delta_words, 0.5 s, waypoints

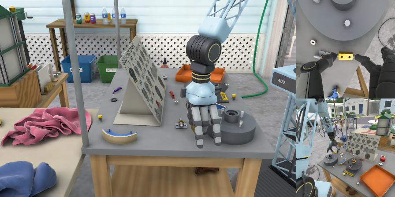R 166 504 802, -1 100 0, 21 0 -98, 54, tips 0 -40 176, 30 109 169, 0 38 178, -30 108 169. Base. Camera 555, 0 44 90, 100 1 0

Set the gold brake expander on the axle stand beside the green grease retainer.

R right 8 up 44 away 116 cw 5 close 14t500509498i500488507m500485497r500486507 B500500500
